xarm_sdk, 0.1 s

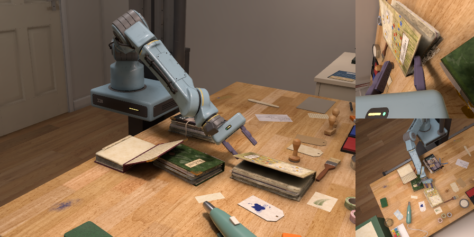R 418 680 49, 8 80 -59, 64 -50 -59, 49. Base. Camera 1320 1036 517, -80 -49 -36, -53 85 2
arm.set_servo_cartesian([418.3, 680.3, 49.0, -135.4, -33.5, 23.2])
arm.set_gripper_position(577)
base.move(0.0, 0.0, 0.0)

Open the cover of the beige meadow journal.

arm.set_servo_cartesian([406.4, 682.5, 73.3, -136.9, -35.7, 25.8])
